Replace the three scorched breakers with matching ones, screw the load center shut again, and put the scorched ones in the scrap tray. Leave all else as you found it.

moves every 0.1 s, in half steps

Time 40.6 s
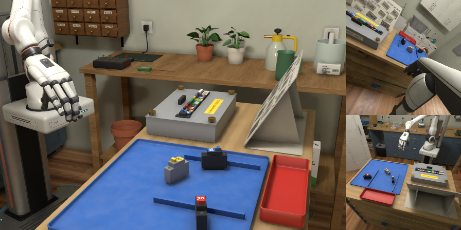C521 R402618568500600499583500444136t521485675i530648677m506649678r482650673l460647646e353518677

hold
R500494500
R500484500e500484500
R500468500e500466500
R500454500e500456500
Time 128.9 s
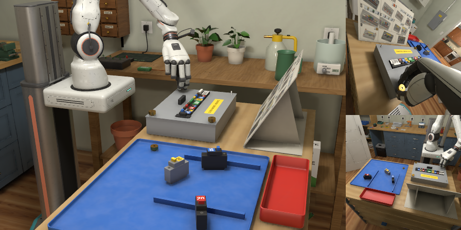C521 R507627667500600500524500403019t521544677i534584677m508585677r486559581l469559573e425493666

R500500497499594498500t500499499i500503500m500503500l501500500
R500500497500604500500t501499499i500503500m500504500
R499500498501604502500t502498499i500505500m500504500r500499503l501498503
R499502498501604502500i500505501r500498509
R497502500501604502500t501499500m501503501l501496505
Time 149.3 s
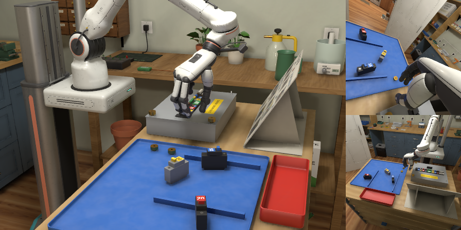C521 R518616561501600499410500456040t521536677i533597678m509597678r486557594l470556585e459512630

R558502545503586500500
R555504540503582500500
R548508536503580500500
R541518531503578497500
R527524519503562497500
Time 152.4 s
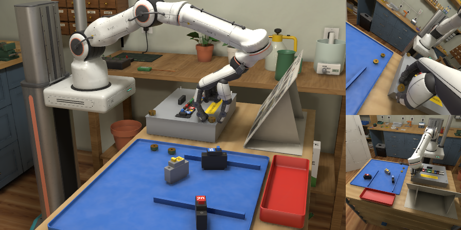C521 R532628572500600500410500544035t522539676i533594678m509595678r486557594l470556584e478544616

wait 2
R500500500i500501500
R500498500t500505499i500499500m500498500r500500499l501500499
R498496501t501511498i500496499m500495499r500500496l501500496
Rt501517496i499492498m500492497
Rt501516496i499492498m500492497r500500496l501501496
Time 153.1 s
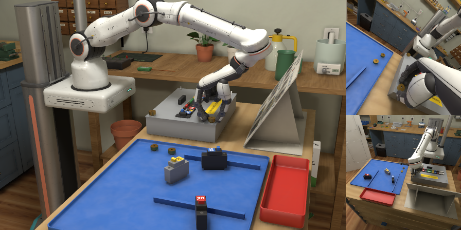C521 R532628572500600500410500543024t522545675i533590677m509591676r486557590l470556581e478544616

Rt501514496i499494499m500494498r500500496l501501496
Ri500496500r500500496
R496496501500494500500t501513496i500495499r500501496l500501497
R496498501500458500500t501514496m500496499r500501496l500501497
R496498501500418500500t501515496i499495499r500501496l500501497
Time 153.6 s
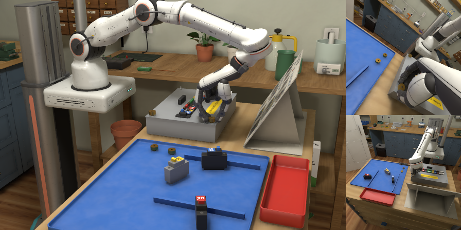C521 R533628572501600500405500531018t522547675i533587676m509587675r486557585l470557576e478541618

R496496501500400500500i499495499r499501496l500501497
R496496501498398501500m500496499l500501497
R494498499497398500500t501515496i499494499m500495499r499502498l500501498
R494498499497398500500t502516496
R496498498497396500500r500502499
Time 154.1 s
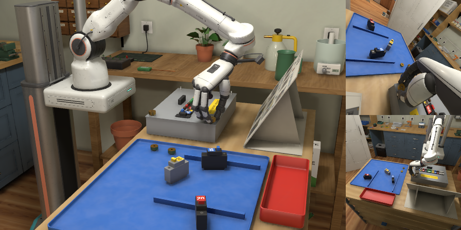C521 R533627572501600501419501441018t521547675i533586677m509586676r486559580l469559573e470520633

R496498498498398501500
R496500498497398500500
R496500498499402498500
R496500498499402498500
R497500497499406498500
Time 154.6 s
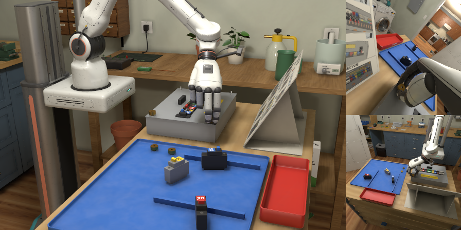C521 R532627572500600501500501400018t522547676i533585677m509586676r486560580l469559572e451504640

R497500500499436498500
R499500498499474498500
R499502498499494498500
hold
hold
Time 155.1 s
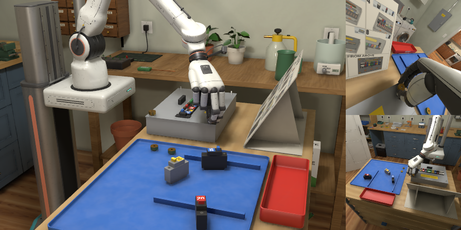C521 R532627572500600500529500404018t522547676i533586677m509586676r486560580l469559572e445501641

Rt501510497i500497499m500497499
R499500498500506500500t500502500i500499500m500499500
R499500498500540500500t500499500i500501500m500501500
R500500497500576500500t500499500i500502500m500502500
R502500499500594500500t500499500i500503500m500503500
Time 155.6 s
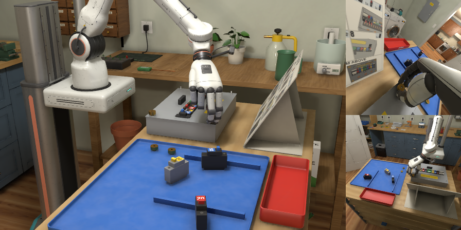C521 R532627572501600500509500400020t522545676i533587677m509587676r486560580l469559572e450503641

R500500500498600501500m500502500
R497500500500600503500i500501500m500500499
R500500500501600502500t501501499m500499500
R500500500501600502500t502501499
R497500500503600503500t501500499
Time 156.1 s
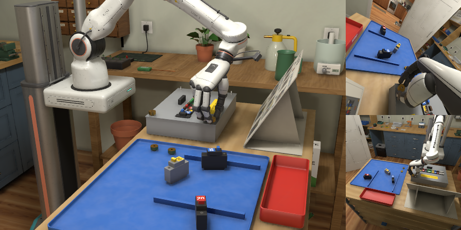C521 R532627572502600499419501441023t522544676i533589677m509588676r486560580l469559572e469519634

R497500500503598503500
R497500500503598500500
R498502501502602499500t500501500r501500500l499500500
R500502500503596500500t499499502i501500501m500501502r501497514l500496512
R499502498503566500500t499501502i501497501m500498502r500497514
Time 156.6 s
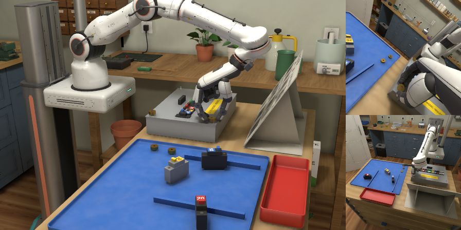C521 R532627572500600499405500530024t522544676i533589678m509588677r487559583l468558575e478541619

R497500500502532499500t499503500l502498510
R497498503502512499500t500506500i500494500m500495500
Rt500505499i499498499m500499499
R498498501502500499500t501509497i499497498m500497498r500500497l500500497
Rt501514496i499495498m500495498r500500496l501500496
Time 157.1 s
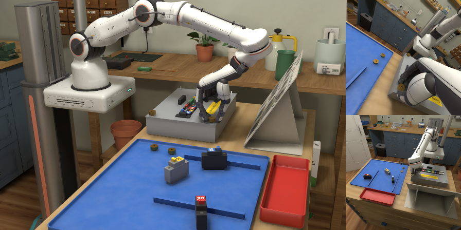C521 R532627572500600500410500544020t521545677i534586678m509586678r486557593l470556584e478544616

R497498500500496500500m500495498r500500496
R496498501500462500500r500500496l501501496
R496498501499422498500r500500496
R496498501499400498500r500500496l501501497
R496498501498396501500r499501496l500501497
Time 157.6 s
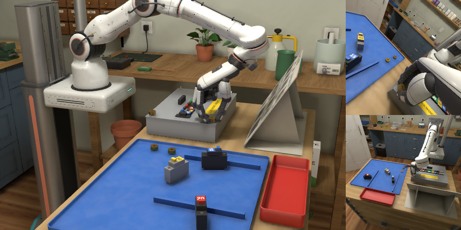C521 R532628572501600501400501496018t521546677i534585678m509585677r486557587l470557578e477533624

R497498500498398501500
R497498500497400500500r499501496l500501497
R497498500497400500500
R497498500497398500500r500501497l500501497
R497498500497400500500
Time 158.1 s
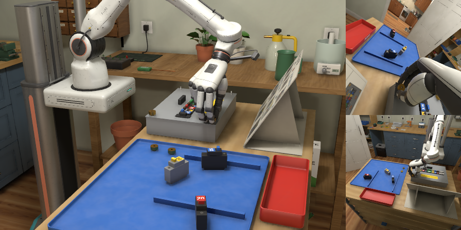C521 R532627572500600501446501416018t521546677i534585678m509585677r486558582l469558574e462512637

R496500498497404500500r500502498l500501498
R496500498499404498500
R497500500499406498500t501512497m500497499
R497500500499432498500t500505498i500498499m500498499
R497500500500472497500t500499500i500501500m500501500r500499501l500500501
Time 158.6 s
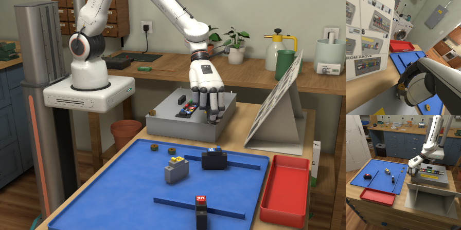C521 R532627572499600500526500404018t522546677i534586678m509585677r486560580l469559572e445501641

R499500498500522497500
R500498497499568498500t500498500i500501500m500502500
R502498499497594500500t500498500i500502500m500502500
R500498500498600501500t500496500i500504500m500504500
R498500501501600502500t500496500i500504500
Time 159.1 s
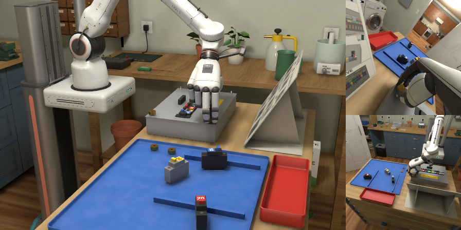C521 R532627572501600500478500402024t521543677i534588678m509588677r486559581l468559573e456507639

R500500500501600502500t500498500l501499500
R500500500501602502500m500501500r500499506l500500503
R498500501501602502500m500501500l501497507
R498502501501600502500l501498505
R498502501503602500500r500501505l502496505
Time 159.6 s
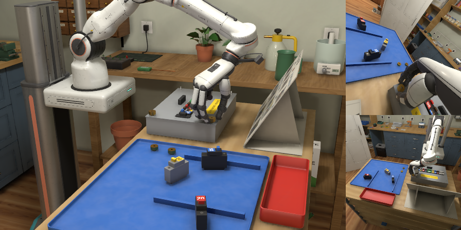C521 R532627572501600499408501460030t521540677i534591678m509591677r486558586l469557578e474526629

R498502501503600500500r500501505l501498504
R500500500503600500500t500501500r500499506l501500505
R500500500503578500500t500506500i500495500m500496500
R497502500503544497500l500501502
R497500503503518497500t500505500m500496500
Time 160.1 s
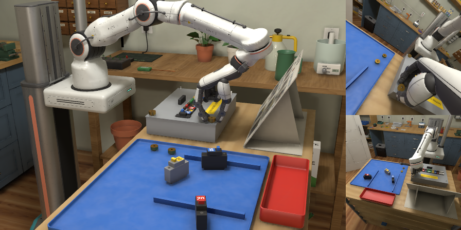C521 R532627572500600499409500541022t521544677i534588678m509588678r486557593l470556584e478543617

Rt500500499i499495500m500496500
Rt500500499m500496500
R498498501500500500500t501506498i499498499m500499499r500501499l500500499
Rt501511498i499497499m500499499r500501496l501500496
Rt501515497i499496498m500497498r500500496
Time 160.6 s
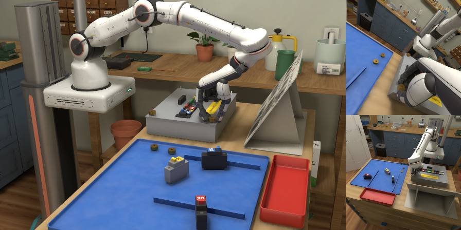C521 R532627572500600500410500544020t521545676i534586678m509586677r486557593l470556584e478544616

R498498501500474500500t501513497i499495498r500500496l501501496
R496498501500432500500i499493498m500496498r500500496l501501496
R496498501499406498500r499500496
R496498501497400500500r499501496l500501497
R496498501498398501500r500501496l500501497
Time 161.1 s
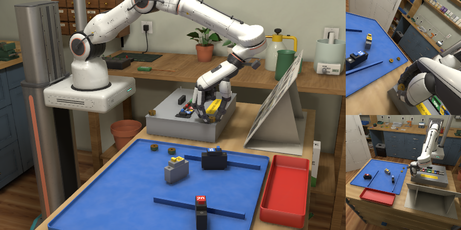C521 R532627572501600500401501483018t521546676i534586678m509585677r486557586l470557577e476530626

R497498500498398501500
R497498500497400500500r500501496l500501497
R496498498497398500500
R496498498497400500500
R497498500499402498500m499497499r499502498l500501499
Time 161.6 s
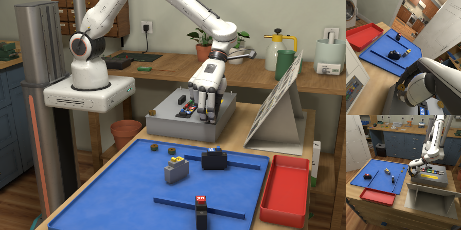C521 R532627572500600500458500409018t521546676i534585678m509585676r486558581l469559573e460510638

R497500500499404498500
R497500500499404498500
R497500500500424497500t501507499i500497499m500499500
R497500500500460497500t500501500i500499500m501500500r500499501
R499500498499506498500t500499500i500501500m501501500
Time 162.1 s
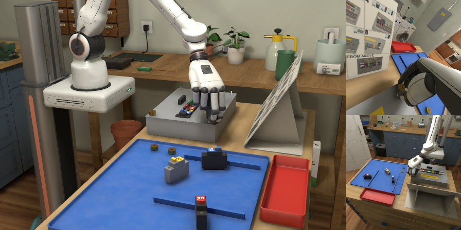C521 R532627572500600500529500404018t521547677i534587678m508585677r486560580l469560573e445501641

R499498498499556498500t500498500i499501500m500502500
R499498498499588498500t500498500i499502500m500502500
R500498497500600500500t500498500i500503500m500503500
R500500500500602500500t500497500i500503500
R500500500501602502500
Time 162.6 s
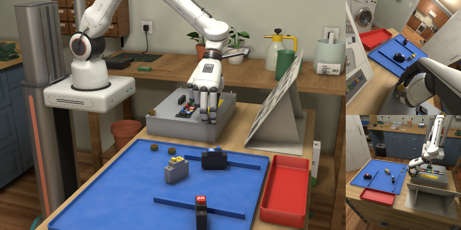C521 R532627572502600500466500406025t521543677i533589678m509589677r486559580l469559573e459509639

R498500501501602502500t500499500i500502500r500500501l500499501
R497500500501600502500t501500500m500501501r500499503l500499502
R498502501501602502500m500502501r500498508l501496505
R500502500503602503500l501497508
R500502500503602500500l501498507
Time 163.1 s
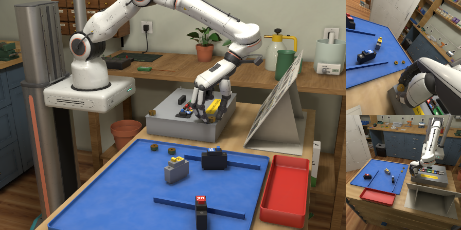C521 R532627572500600499402500482029t521541677i533592678m509591678r486557587l469556578e476530627

R498502501502600499500m500501500r500500503l501500505
R497500500503586500500t500505500i500495500m500495500r500500505l501500504
R497500500504556499500t500506500i500494500
R498500501503524497500i500494500m500495500
R500500503502508499500t500501500i500498500m500499500
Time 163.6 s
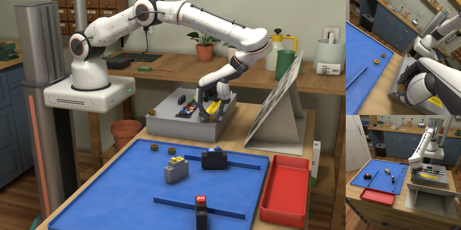C521 R532627572500600500409500542020t521545677i534587679m509587678r486557593l470555585e478543617

R498500501t500505498i500498499m500499499l500500499
Rt501509497i499495498m500497498r500501496l501500496
Rt501513497i499494498m500495498r500500496
R497498503500484500500t501512497i499494498r500500496l501501496
R497498503499446498500i499494498r500500496l501501496
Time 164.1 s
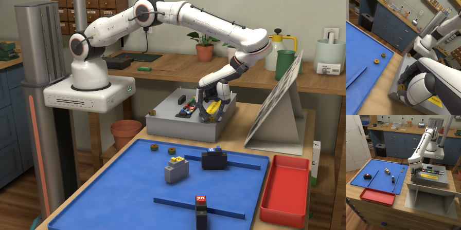C521 R532627572500600500408500539018t521547676i534586678m509585677r486557589l470556581e478543617

R497498503499412498500t501510497r500500496
R497496503500400500500t501512497r500501496l501501497
R497496500498398501500r500501496l500501497
R497498500498398501500r500501496l500501497
R497498500497398500500r500501496l500501497
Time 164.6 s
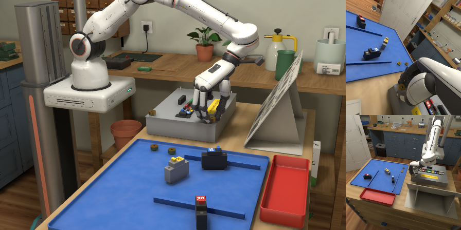C521 R532627572501600501412501452017t522547677i534586678m509584677r486558583l470558575e472523631

R497498500497400500500
R497498500497400500500r499502498l500501498
R496498498497400500500
R496498498499402498500
R497500500499404498500t500512497r500502499l500501499
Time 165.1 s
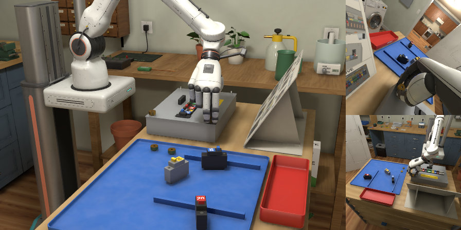C521 R532627572499600501488501401017t522547677i534585678m509584677r486560580l469559573e453505640

R497498500500412497500t500508498i499496499m500498499r500501499
R497498500500446497500t500502500i500499500m500499500l501500500
R497498500499492496500t500499500i500501500m500501500r500499501l500499501
R499500498499542498500t500498500i500501500
R499500498499580498500t500498500i500502500m500502500
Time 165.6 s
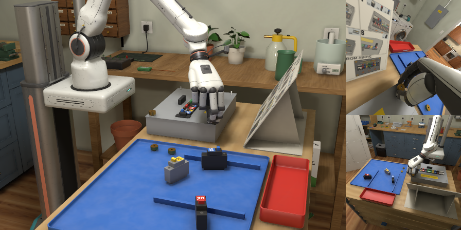C521 R532627572500600500516500401020t522545677i534587678m509586677r486560581l468559573e447502641

R500500500500596500500t500498500i500502500m500503500
R500498500498600501500t500497500i500503500m500504500l501500500
R500498500500600503500
R501500502501600502500
R498502501501600502500i500501500m500501501r500498505l500500503
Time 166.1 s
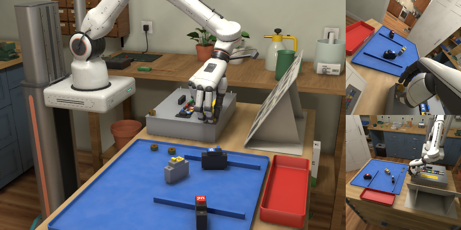C521 R532627572502600499431501428028t522541677i534590678m509590677r486560581l469559573e466515636

R497502500501600502500i500501500m500502501r500499506l500499505
R500500500503600500500i500501500r500499505l500498504
R500500500503600500500r500500503l501497507
R498502501503600500500r500500503
R497502500504596499500t500504500i500497500m500497500r500499507l501499506
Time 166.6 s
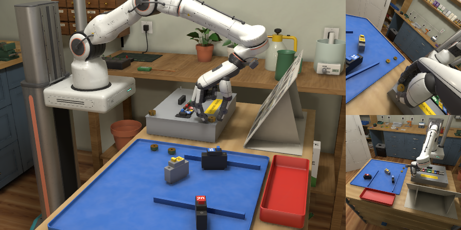C521 R532627572500600498400500504030t522541677i534591678m509592678r486558587l469556580e478537622

R499500498504566499500t500506500i500495500m500495500
R499500498502530499500t500506500i500495500m500494500
R498500501502510499500t499506500i500495500m500494500
Rt500503499i500499499m500499499
Rt500507498i499498499m500498499r500500497l501500498
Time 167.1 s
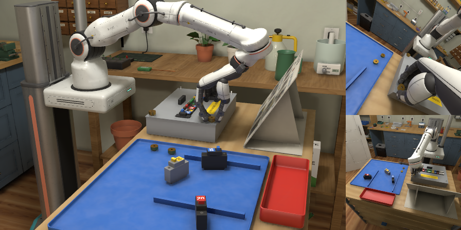C521 R532627572500600500410500544019t521546677i534586678m509585678r486557594l469555585e478544616

Rt501509497i499497499m500498498r500500496l501501496
R497498503500494500500r500500496
R497498503500458500500t501509498i499495499m500496499r500500496l501501496
R497498503499418498500t501510497r500500496l501501497
R497498503499400498500t501511497i499495499m500495499r500500496l501501497
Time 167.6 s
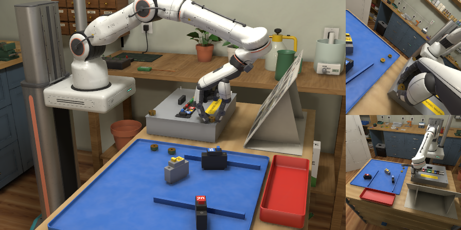C521 R533627572501600500401501514017t522547677i534586678m509585678r486557588l470557579e478537621

R496498501498398501500t501513496i499494498m500495498r500501496l500501497
R497498500498396501500r499501496l500501497
R497498500497398500500r499501496l500501497
R497498500497398500500r499501497l500501497
R497498500497398500500
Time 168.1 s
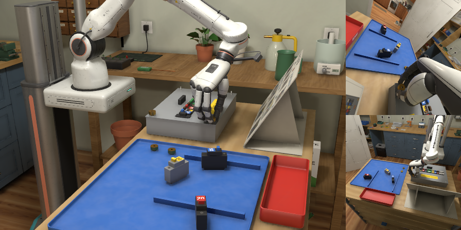C521 R532627572501600501432501426016t522547676i533585678m509584677r486558582l469559574e466515635

R497498500497400500500i499496499r500502498l500501498
R497498500499402498500
R497498500499404498500
R497498500499408498500t500511497m500497499r500501499
R497498500500436497500t500504499i500498500m500499500
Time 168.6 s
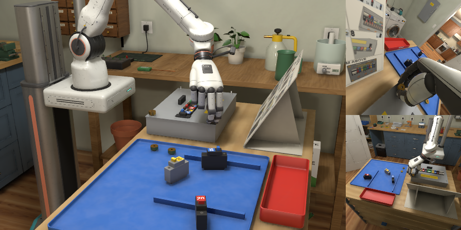C521 R532627572499600500509500400016t522547676i533585678m509584677r486560580l469560572e447502641

Rt500499500i500501500m500501500r500499500
R499500498499528498500r500499501
R499500498499572498500t500498500i500502500m500502500
R500500500499594498500t500498500i500502500m500502500
R500498500500600500500t501496500i500504500m500504500
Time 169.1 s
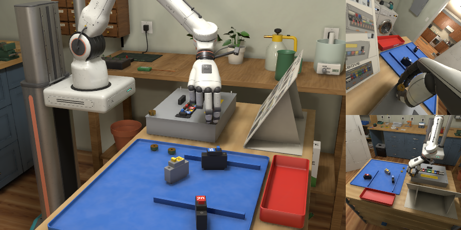C521 R532627572502600500485500401023t521543677i534588678m509587678r486559580l469560572e453505640

R500498500500600503500
R500500500501600504500
R500500503501600502500m500502500r500500505l501498505
R498500501501600502500t499500500m500502500r500499505l500498504
R498500501503600500500r500498510l501497508
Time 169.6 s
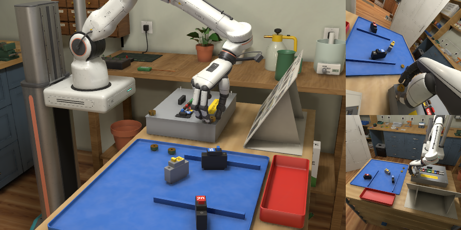C521 R532627572501600499411500454029t522541677i534591678m509591678r486559584l469558576e471522632

R500502500503600500500i500501500l500500505
R500502500503598500500r500499506l500501504
R498502501503598500500t500502500i500499500r500500504l501499504
R497502500503574497500t500506500i500495500m500496500
R499500498503540497500l501498503
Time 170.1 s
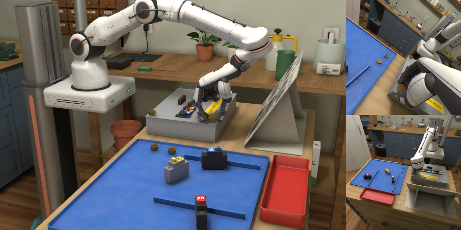C521 R532627572500600499406500533029t522542677i534591678m509592678r486557593l470556583e478542618

R498498501502516499500t500505500i500495500m500496500
Rt500501500i500495500m500495500
hold
Rt500505498i500498499m500500499r499500499l500500499
R498498501502498499500t501510497i499497498m500499498r499500496l500501497
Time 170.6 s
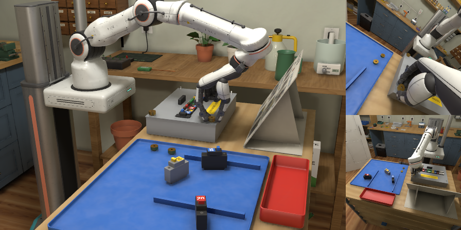C521 R532627572500600499410501544019t521545677i534585679m509586678r486557594l470555585e478543616

R498500501502470499500t501511497r500500496l501501496
R497498500500428500500m500497499r500500496l501501496
R497496503498404501500i499496499r500500496l501501496
R497498503498398501500t501511497i499495499m500496499r500500496
R496498501497398500500t501512497r500501496l500501497
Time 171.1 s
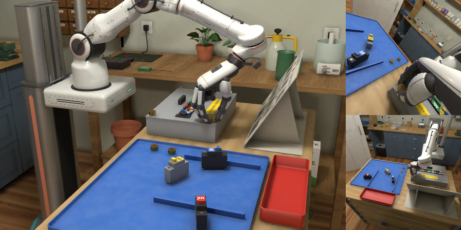C521 R533627572501600501400501490018t522547676i534585678m509586677r486557588l470557579e476530627

R496498501497398500500r500501496l500501497
R497498500497400500500r500501496l500501497
R497498500498398501500r500501496l500501497
R497498500497400500500l500501497
R496498498499402498500r499502497
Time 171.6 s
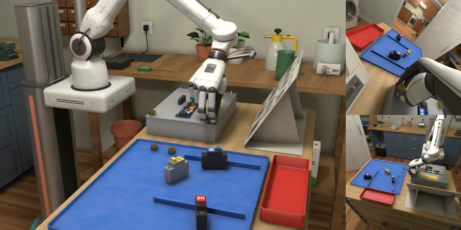C521 R533627572500600501451500413017t521547676i533585678m509586677r486558582l469559574e460510639

R496500498499402498500
R497500500499404498500
R496498501500426497500t501506498i500498499m500498499
R497500500500464497500t500501500i500501500m500501500r501499501
R499500498500512497500t500499500
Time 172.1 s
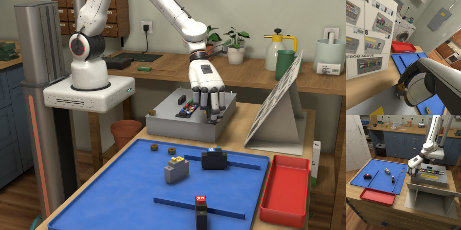C521 R532627572500600500529500404018t522546676i534585678m509586677r486559580l469559573e445501641

R499498498499560498500t499498500i500501500m500502500
R499500498499588498500t500498500i500502500m500502500
R500500500500598500500t500498500i500503500m500503500
R498498501500600503500t501497500i500504500
R498498501500602503500
